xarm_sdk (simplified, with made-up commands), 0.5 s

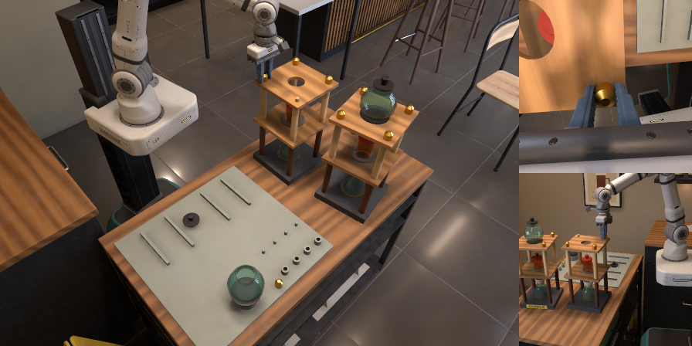R 460 228 381, 0 0 -100, -17 -98 0, 23. Camera 1094 -644 1082, -40 55 -73, 79 61 2
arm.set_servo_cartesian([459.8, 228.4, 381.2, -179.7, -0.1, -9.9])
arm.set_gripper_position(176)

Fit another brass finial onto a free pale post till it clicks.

arm.set_servo_cartesian([459.9, 228.6, 382.1, -179.8, 0.1, -10.0])
arm.set_gripper_position(0)
